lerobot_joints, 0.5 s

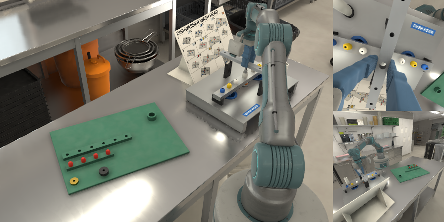R joints 30 54 52 2 76 -50, 657 -348 191, -2 5 -100, -33 94 6, 28. Torso joints 278. Base. Camera -420 552 1041, 70 -32 -64, -42 -91 1
{"j1.pos": 29.6, "j2.pos": 54.2, "j3.pos": 52.0, "j4.pos": 1.9, "j5.pos": 76.2, "j6.pos": -49.7, "grip.pos": 31, "t1.pos": 277.6, "forward.pos": 0.0, "left.pos": 0.0, "turn_left.pos": 0.0}

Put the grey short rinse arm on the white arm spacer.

{"j1.pos": 29.6, "j2.pos": 55.1, "j3.pos": 53.8, "j4.pos": 1.8, "j5.pos": 73.4, "j6.pos": -49.7, "grip.pos": 0, "t1.pos": 277.6, "forward.pos": 0.0, "left.pos": 0.1, "turn_left.pos": 0.0}
